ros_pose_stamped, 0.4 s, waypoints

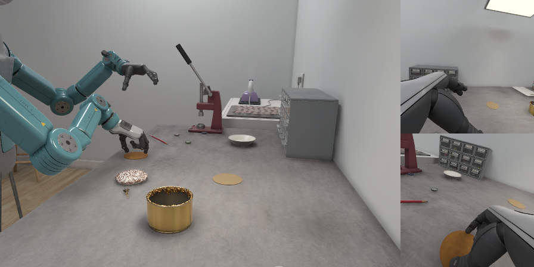R 539 4 783, 21 38 -90, 86 -51 -1, 36, tips 15 12 125, 15 82 126, 6 44 74. L 580 105 1012, -12 -79 -60, -90 34 -27, 96, tips 15 12 123, 21 -106 124, 4 -106 125. Camera 317 -1096 1120, 39 89 -24, 92 -39 2
right_pose: {position: {x: 0.5386, y: 0.0040, z: 0.7825}, orientation: {x: -0.847, y: -0.483, z: -0.191, w: 0.113}}
right_gripper: {position: 0.0360}
right_thumb: {thumb_x: 0.0152, thumb_y: 0.0118, thumb_z: 0.1247}
right_index: {index_x: 0.0152, index_y: 0.0820, index_z: 0.1255}
right_middle: {middle_x: 0.0060, middle_y: 0.0437, middle_z: 0.0744}
left_pose: {position: {x: 0.5800, y: 0.1052, z: 1.0119}, orientation: {x: 0.460, y: -0.769, z: 0.343, w: 0.283}}
left_gripper: {position: 0.0960}
left_thumb: {thumb_x: 0.0151, thumb_y: 0.0119, thumb_z: 0.1231}
left_index: {index_x: 0.0212, index_y: -0.1056, index_z: 0.1243}
left_middle: {middle_x: 0.0041, middle_y: -0.1062, middle_z: 0.1253}

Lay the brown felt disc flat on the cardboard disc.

right_pose: {position: {x: 0.5386, y: 0.0038, z: 0.7725}, orientation: {x: -0.847, y: -0.483, z: -0.192, w: 0.114}}
right_gripper: {position: 0.0358}
right_thumb: {thumb_x: 0.0154, thumb_y: 0.0116, thumb_z: 0.1247}
right_index: {index_x: 0.0153, index_y: 0.0822, index_z: 0.1256}
right_middle: {middle_x: 0.0060, middle_y: 0.0438, middle_z: 0.0747}
left_pose: {position: {x: 0.5796, y: 0.1052, z: 1.0111}, orientation: {x: 0.460, y: -0.768, z: 0.344, w: 0.282}}
